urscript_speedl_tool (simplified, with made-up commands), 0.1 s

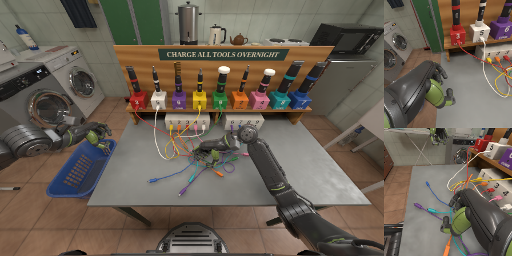R 44 493 267, -31 86 -41, -84 -4 55, 17, tips 17 25 107, 17 69 107, 6 44 74, -10 40 66, -21 39 60. L -330 411 330, 44 88 16, 28 3 -96, 17, tips 17 -24 106, 17 -69 108, 7 -43 74, -10 -40 66, -21 -40 59. Base. Head 0 46. Camera 557, 0 72 70, 100 0 0

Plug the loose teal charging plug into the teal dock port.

right: speedl(in_tool([0.000, 0.000, 0.000, 0.00, 0.00, 0.00]), a=5)
right: rq_move(209)
right: set_thumb([0.000, 0.000, 0.000])
right: set_index([0.000, 0.000, 0.000])
right: set_middle([0.000, 0.000, 0.000])
right: set_ring([0.000, 0.000, 0.000])
right: set_little([0.000, 0.000, 0.000])
left: speedl(in_tool([0.000, 0.000, 0.000, 0.00, 0.00, 0.00]), a=5)
left: rq_move(209)
left: set_thumb([0.000, 0.000, 0.000])
left: set_index([0.000, 0.000, 0.000])
left: set_middle([0.000, 0.000, 0.000])
left: set_ring([0.000, 0.000, 0.000])
left: set_little([0.000, 0.000, 0.000])
set_base([0.005, 0.070, 0.01])
set_head([0.00, 0.00])
